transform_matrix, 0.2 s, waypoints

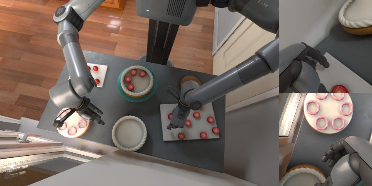R 675 -150 988, 21 71 -68, -20 -64 -74, 46, tips 17 16 123, 26 78 125, 6 78 125, -15 78 121. L 565 184 871, -1 0 -100, -100 -1 1, 35, tips 17 -11 124, 27 -82 125, 6 -44 75, -13 -40 67. Base. Camera 710 49 1614, -31 -9 -95, -27 96 0
right matrix: 0.955 -0.203 0.214 0.675 -0.295 -0.644 0.706 -0.150 -0.005 -0.737 -0.675 0.988; gripper: 0.046; thumb: 0.017 0.016 0.123; index: 0.026 0.078 0.125; middle: 0.006 0.078 0.125; ring: -0.015 0.078 0.121
left matrix: 0.010 -1.000 -0.006 0.565 -1.000 -0.010 0.002 0.184 -0.002 0.006 -1.000 0.871; gripper: 0.035; thumb: 0.017 -0.011 0.124; index: 0.027 -0.082 0.125; middle: 0.006 -0.044 0.075; ring: -0.013 -0.040 0.067
base: 0.000 0.000 0.000

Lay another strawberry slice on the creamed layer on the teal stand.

right matrix: 0.955 -0.203 0.214 0.675 -0.295 -0.644 0.706 -0.150 -0.005 -0.737 -0.675 0.989; thumb: 0.017 0.016 0.124; index: 0.027 0.078 0.125; ring: -0.016 0.077 0.121
left matrix: -0.096 -0.995 -0.006 0.547 -0.995 0.096 0.002 0.186 -0.001 0.006 -1.000 0.883; index: 0.026 -0.082 0.124; middle: 0.006 -0.043 0.074
